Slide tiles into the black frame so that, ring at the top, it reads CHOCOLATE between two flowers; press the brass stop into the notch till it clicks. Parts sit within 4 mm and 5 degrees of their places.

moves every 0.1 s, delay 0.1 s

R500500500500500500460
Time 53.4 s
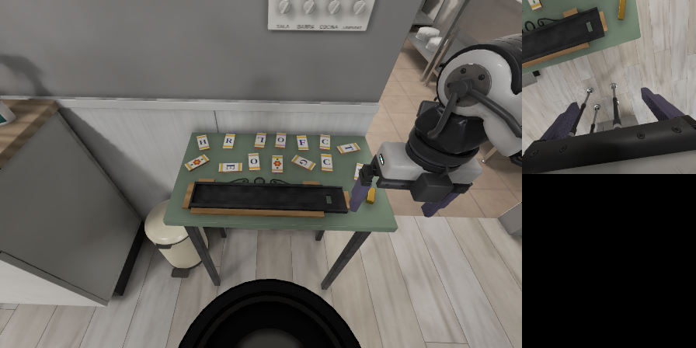C550 R553586304499600500599501490110e581549220

R493503505500501500460
R482508513500504500460
R470515523500507500500
R460519531500509500500
R454521534501509500460
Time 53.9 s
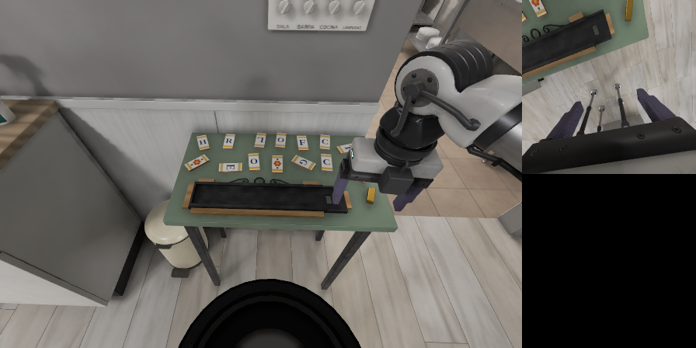C550 R544591312499600500598501482089e582546228

R453522535501510500465e504498564
R452522536501510500500e502507571
R452522537501510501500e497512573
R452522536501510501500e489506568
R452522536501511501500
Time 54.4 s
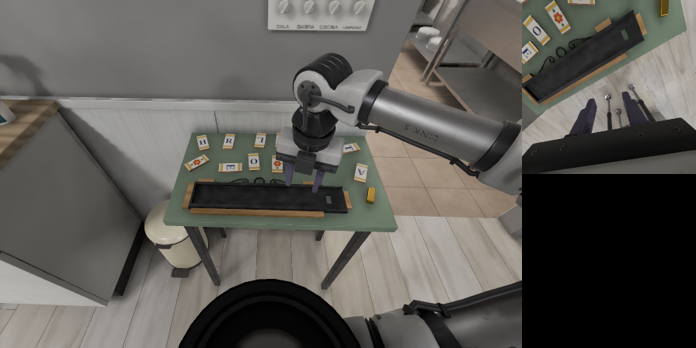C550 R519603331500600500594500465046e583545263

R452521536501511500500e476504565
R453521537501510500500e475518565
R452522537501510501500e470518560
R452522537501510501500e465512554
R452521537501510500500
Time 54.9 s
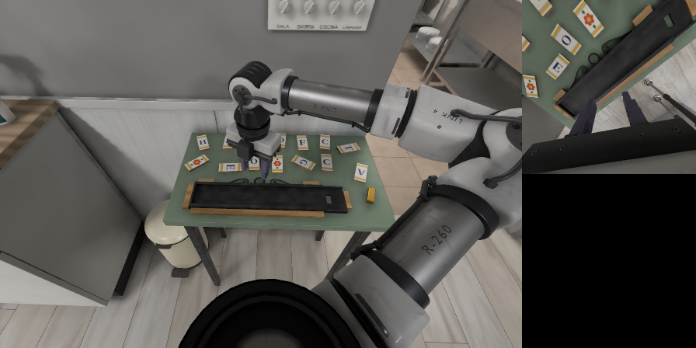C550 R491616353500600500584500445046e566550304

R452522537501510500500
R452522537501511501500
R452522537501511501500
R452522536500510500500
R452522537500510500500
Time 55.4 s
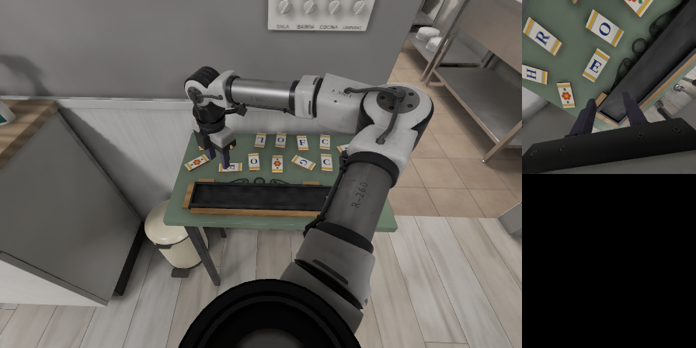C550 R468627371500600499573500432046e547556323

R455520535501510501500
R460516532501509501500
R469512524501506500500
R481510515501504500500
R491507508
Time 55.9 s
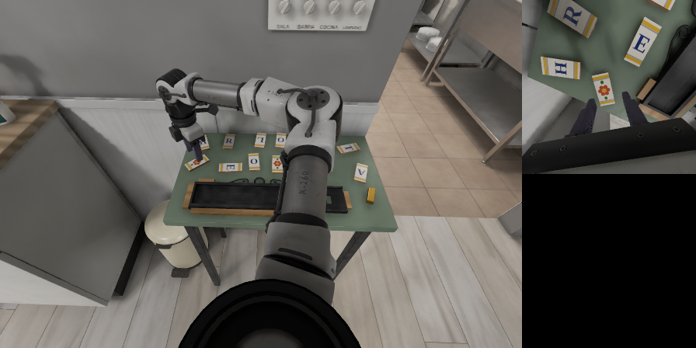C550 R447636386501600499562499422046e522564336

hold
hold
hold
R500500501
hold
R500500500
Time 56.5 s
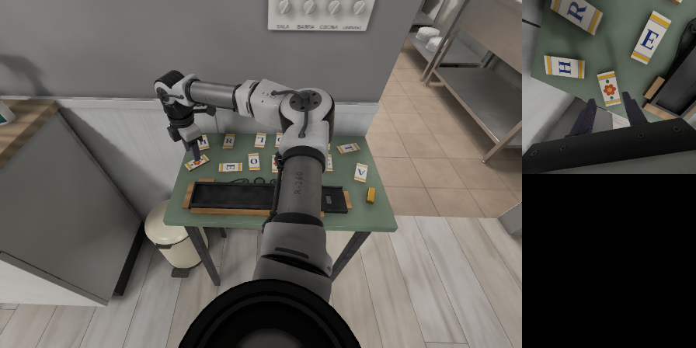C550 R446637388500600500561500421046e519565337

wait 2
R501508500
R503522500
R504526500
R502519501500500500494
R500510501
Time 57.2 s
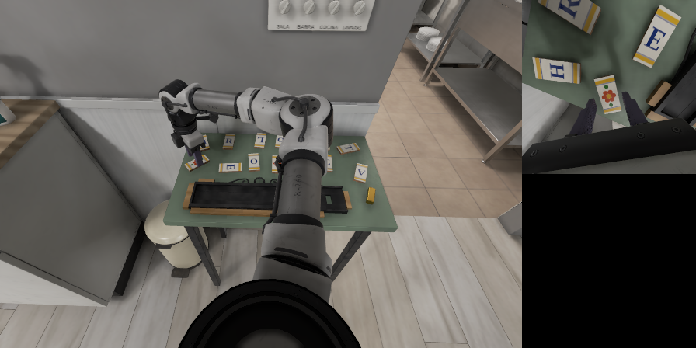C550 R447645388500600500561500421046e520569337

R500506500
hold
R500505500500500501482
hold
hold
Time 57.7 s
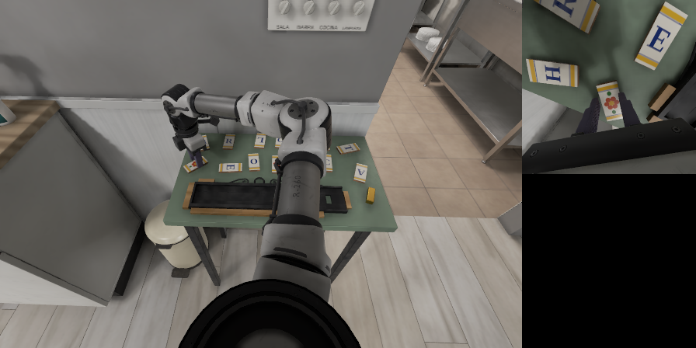C550 R447646388500600500561500421030e520570337

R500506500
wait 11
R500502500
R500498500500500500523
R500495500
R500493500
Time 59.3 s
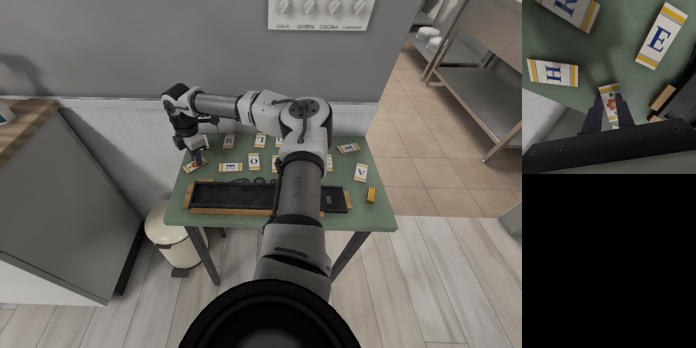C550 R447646388500600500561500421023e520570337

R501494499501499500500
R502497498500498500500
R503498497
R503499497
hold
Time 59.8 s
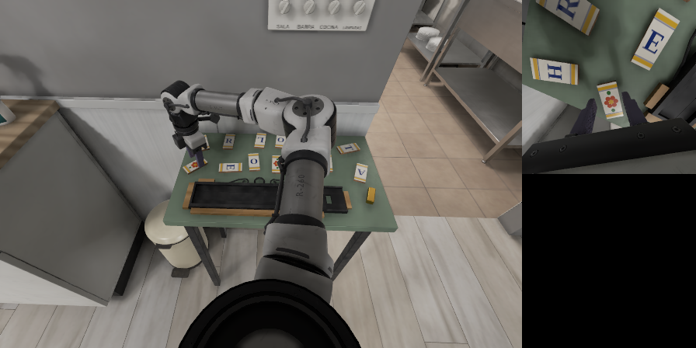C550 R448644387500600500563500422046e521568337

hold
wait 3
R497500498
R495500496
R494501496501499500500
R496503497
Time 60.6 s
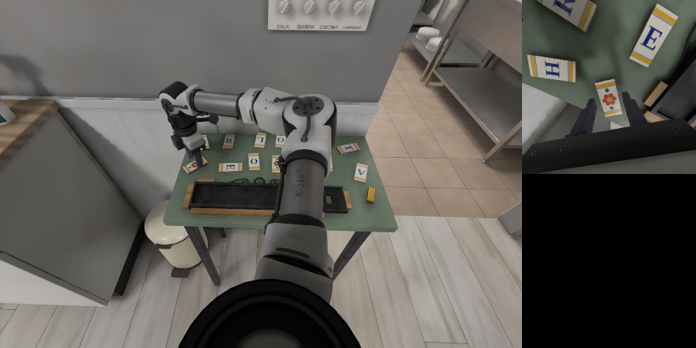C550 R447644386500600500563500422046e521568337

R498506498
R500509499
R500508500
R500506500
hold
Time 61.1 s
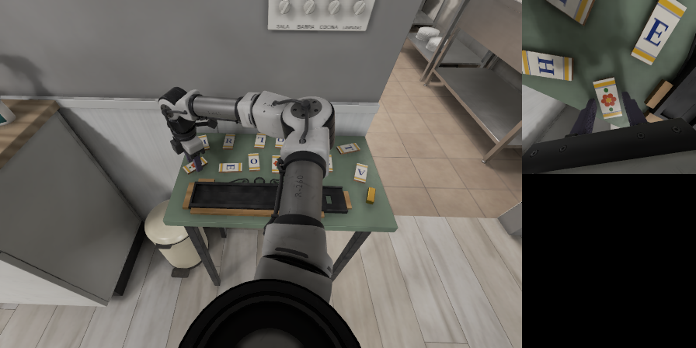C550 R446647385500600500563500423046e521569337

hold
R500501500500500500477
hold
hold
hold
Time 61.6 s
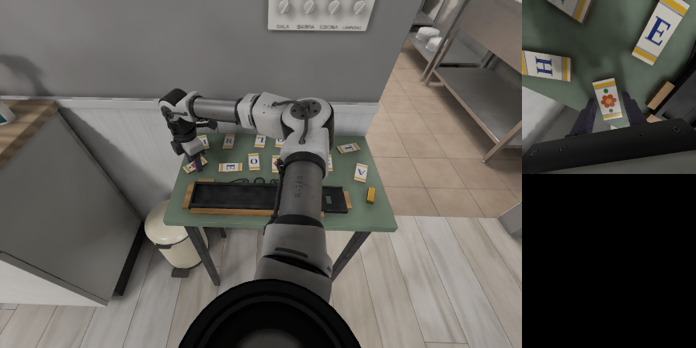C550 R446648385500600500563500423046e521570337

hold
hold
hold
hold
R500489500
R503479500
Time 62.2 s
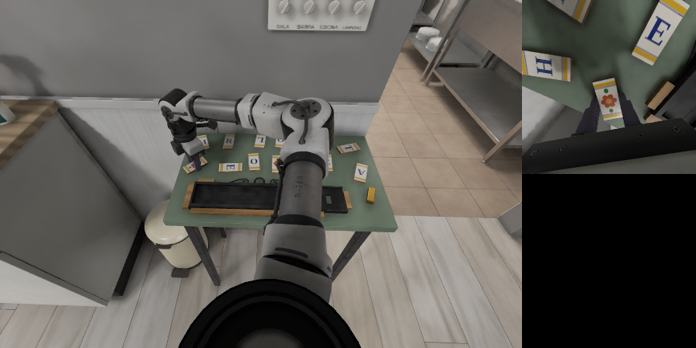C550 R446647385500600500563500423034e521570337

R514476496500497500500
R528480491499494500500
R543488486499491500500
R554496482500488500500
R559500480500487500500
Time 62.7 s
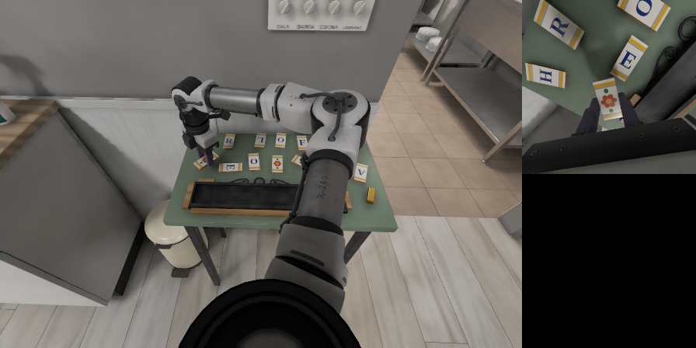C550 R460638380500600500571501430034e532564332

R560500480499487499500
R560500481499487499500
R559501481499487500500
R559501480499487500500
R559500480500487499500
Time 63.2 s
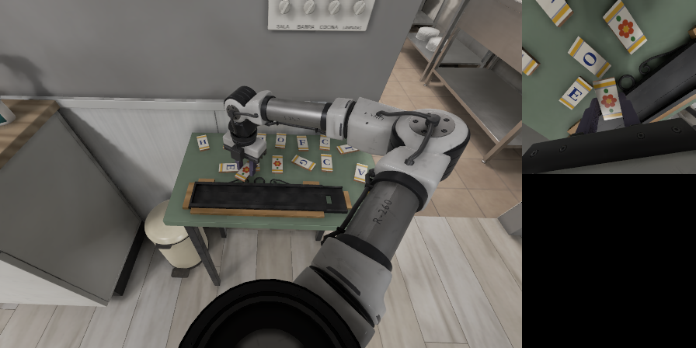C550 R492638369499600500586501449034e559561315

R560500481500487499500
R560500481499487500500
R559500481499487500500
R558500481500487500500
R559501481500487499500
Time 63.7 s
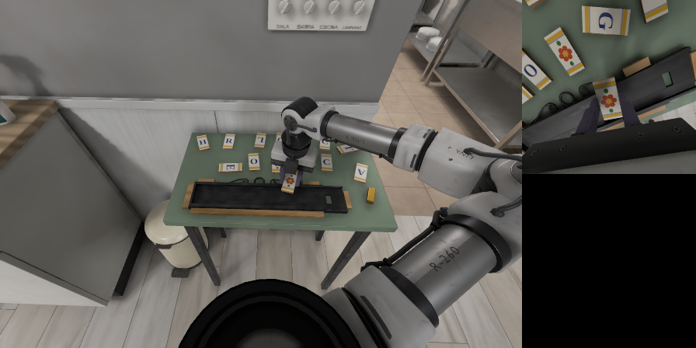C550 R524638358499600500596501472034e578560291

R558502481499488499500
R553505483499489499500
R546507486500490500500
R532508490500493500500
R519508494500496500500
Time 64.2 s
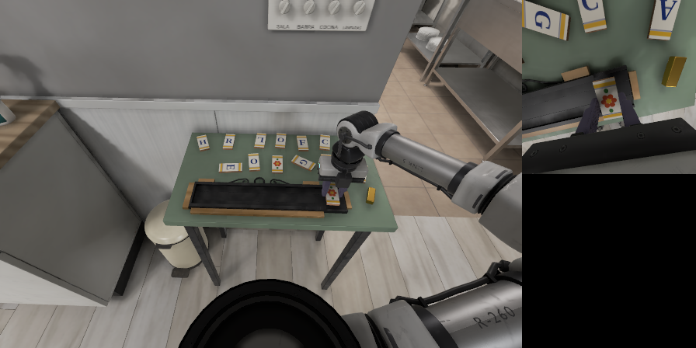C550 R553641348499600500600501493034e587562266

R508505498
hold
R500499500
hold
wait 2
R502504504505499499500
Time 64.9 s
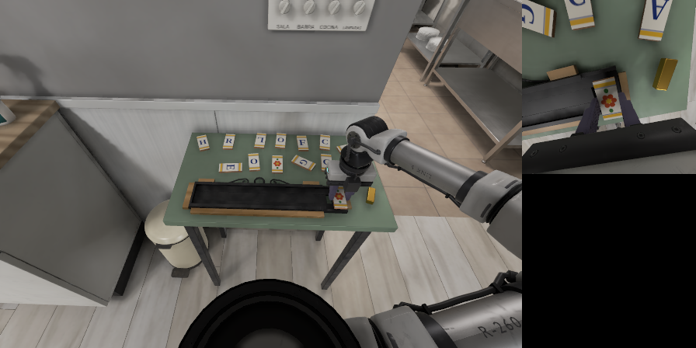C550 R555642347500600500600500494034e587562265

R503508507509499499500
R502507503
R500504499
R498503498498500500500
R496504499495500500500
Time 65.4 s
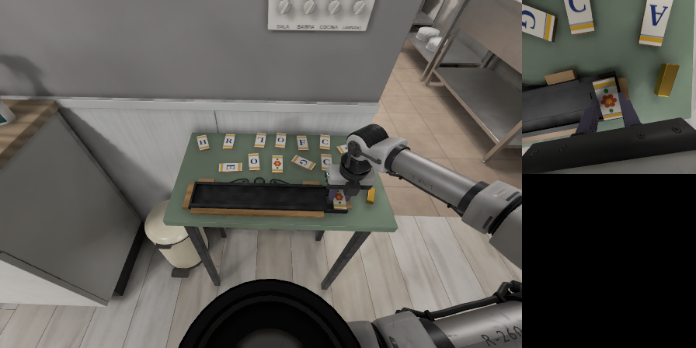C550 R556645349501600508600500495034e588564262

R492504500494500500500
R488503501495500500500
R480502502
R473501501499500500510
R475500501500500500506
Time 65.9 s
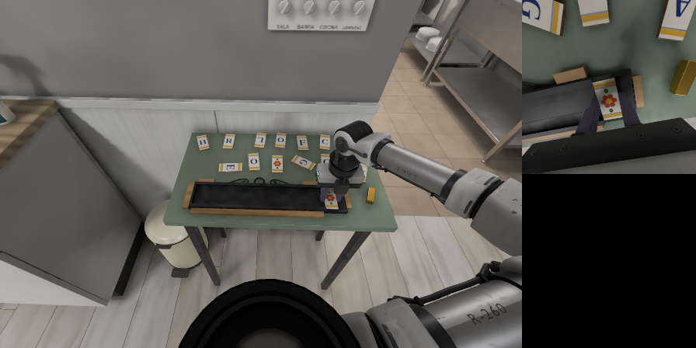C550 R549646349500600500600500495034e587565269

R483500500
R492500500
hold
hold
hold
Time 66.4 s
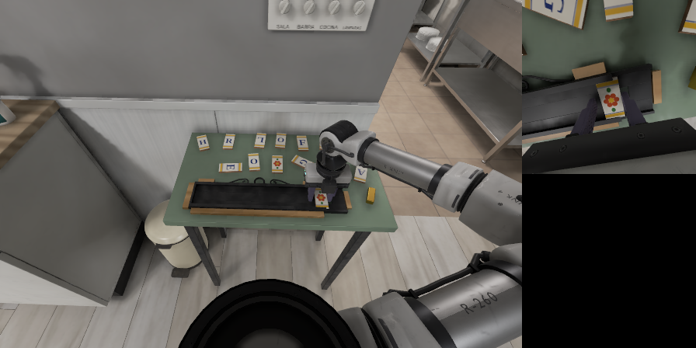C550 R543646349500600500600500495040e586564273

hold
hold
R500490500
R501481502500500500503
R503479511500501500500
R507483522
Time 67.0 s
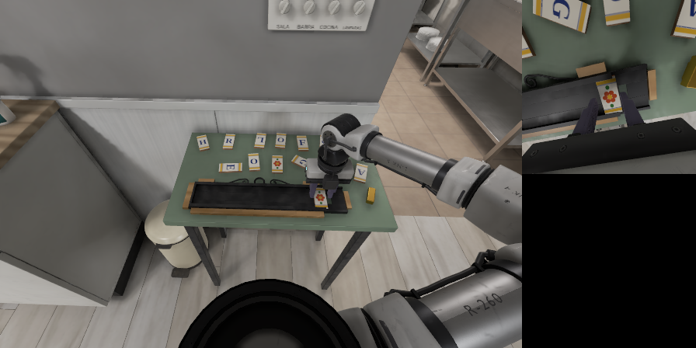C550 R543641350500600500600500495040e586562273

R511490534500502500500
R513496543500504500500
R513500547500504500500
R514501546500503500500
R513503543500503500500
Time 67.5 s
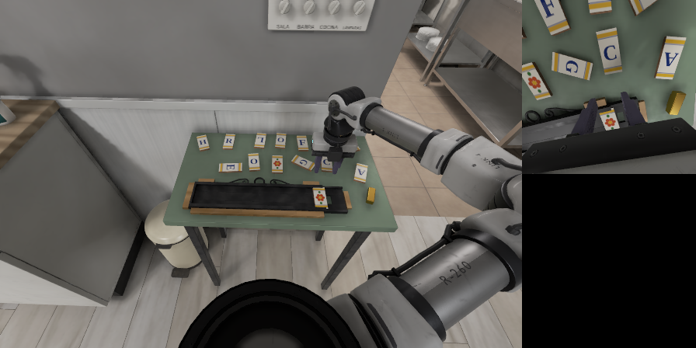C550 R550637371500600500599500490043e581563285

R511505537501503500500
R508507526501502499500
R505507515
R503505506
hold
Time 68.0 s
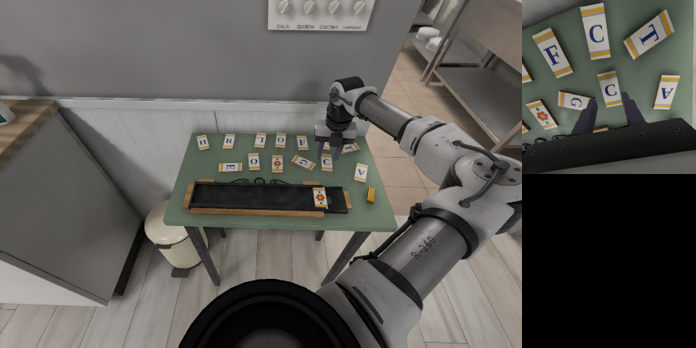C550 R554640385500600500599500486043e575567298

hold
hold
hold
R501500501500500500503
R502501502
R502508502
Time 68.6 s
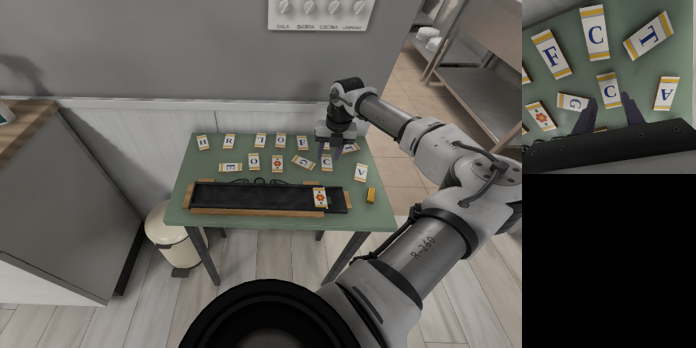C550 R555640385500600500599500486043e575567298

R502515502
R501515501
R500511500
R500507500
R500505500
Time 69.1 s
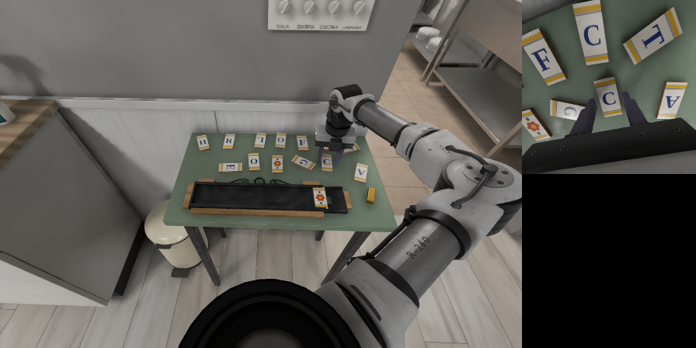C550 R555646386500600500599500486046e575570299

R500503500
hold
R500501500500500500477
hold
hold
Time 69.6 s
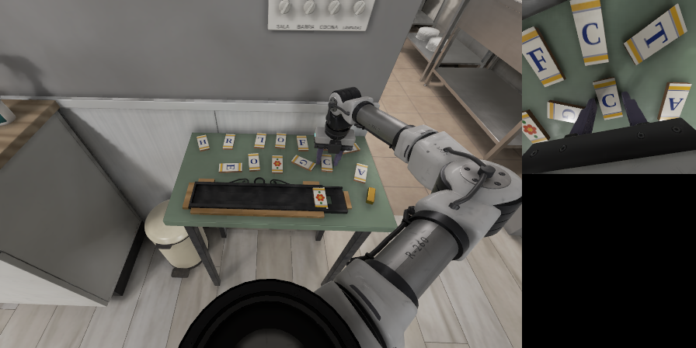C550 R555648386500600500599500486046e575571299

hold
hold
hold
hold
hold
R500489500
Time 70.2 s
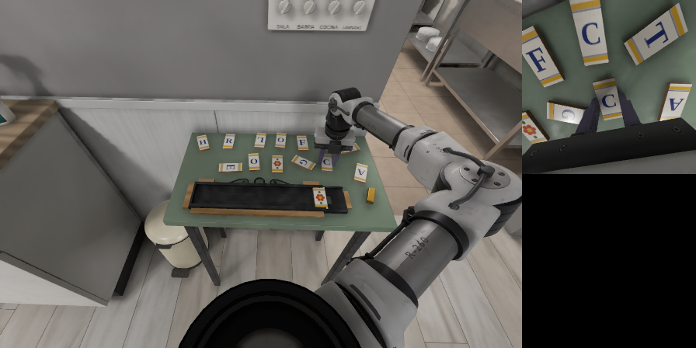C550 R555648386500600500599500486034e575571299

R500479498
R501475489500499500500
R501480477
R502488465500498500500
R502495456499497501500
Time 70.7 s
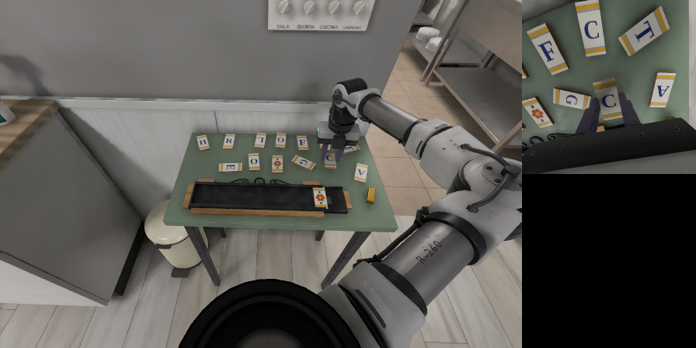C550 R556639381500600500599500487034e577566294

R503500453499497501500
R502503453499497500500
R502505457499497500500
R502507462500497500500
R502509474500498500500
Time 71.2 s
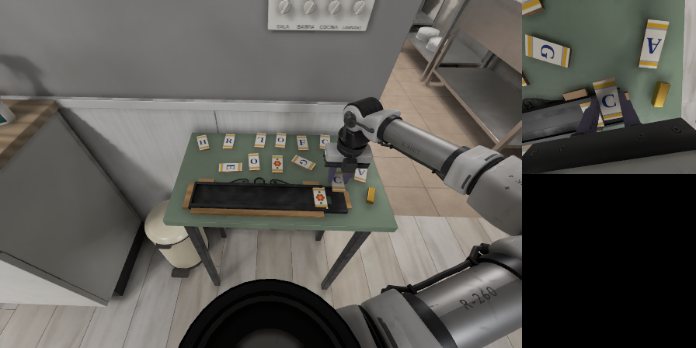C550 R556638357500600500600500493034e585562273

R501508485
R500505494499499501500
hold
R500500500500500500500
hold
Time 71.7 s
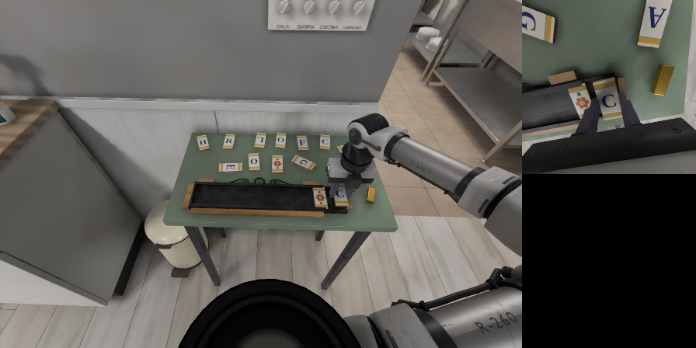C550 R557641349500600500600500495034e587563266

hold
hold
R500505500505500500500
R499510500509500500500
R499508498507500500500
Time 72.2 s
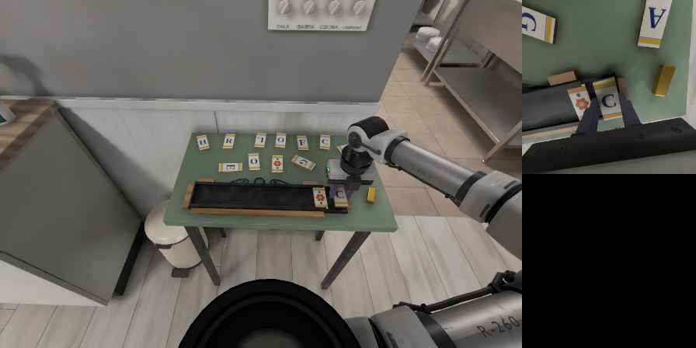C550 R557643349500600505600500495034e587563265

R499505497
R497504498497500500500
R496504499494500500500
R493503500494500500500
R488503501495500500500
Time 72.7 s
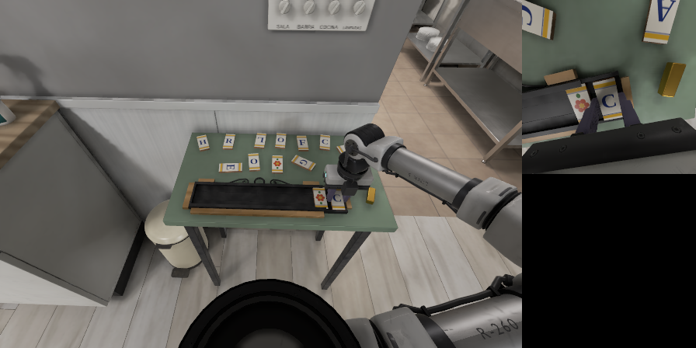C550 R555646349500600503600500495034e588565264

R479503501
R473502501499500500510
R475501501500500500506
R482501501
R491501500
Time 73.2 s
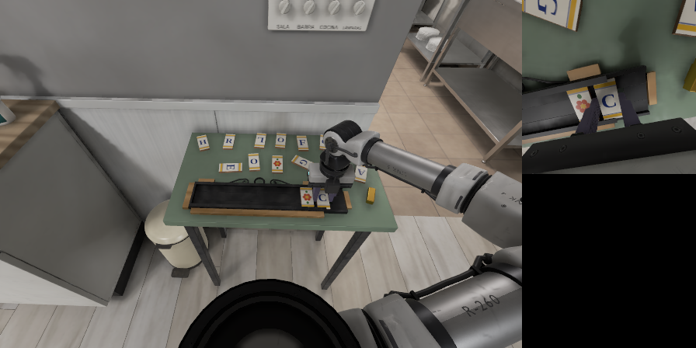C550 R544646349501600500600499495039e586564272

hold
hold
hold
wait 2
R500490500
R498481501500500500506
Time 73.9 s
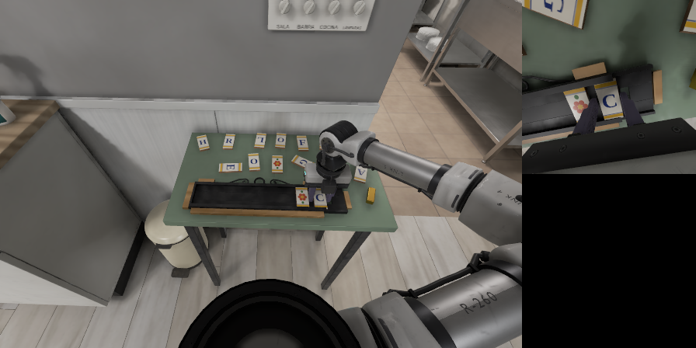C550 R543646349500600500600500495040e586564273

R488478508500499500500
R476481516500498500500
R463489524500496500500
R453497530500495500500
R448500533500495500500
